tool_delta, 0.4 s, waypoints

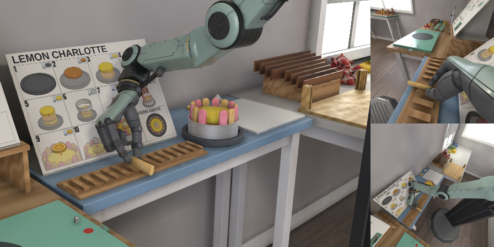R -124 451 1093, 34 87 -35, -76 4 -65, 0, tips 20 40 149, 22 67 150, 8 52 87, -13 49 77. Base. Camera 486, 1 32 95, 100 -2 0

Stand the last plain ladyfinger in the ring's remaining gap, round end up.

R502501482500500500499t501506498i500495498m500500493r500500495 B501500500
